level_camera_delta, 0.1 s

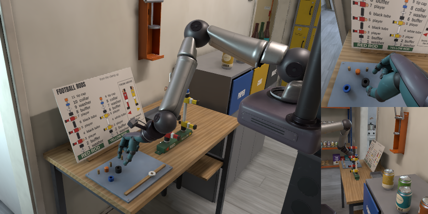R -116 600 866, -37 90 -23, -53 0 85, 20, tips 15 22 124, 15 71 126, 6 44 74, -10 40 66, -21 39 59. Base. Camera 652, 2 41 91, 100 -4 0

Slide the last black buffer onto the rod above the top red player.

R489527493500500500499t500500500i500500500m500500500r500500500l500500500
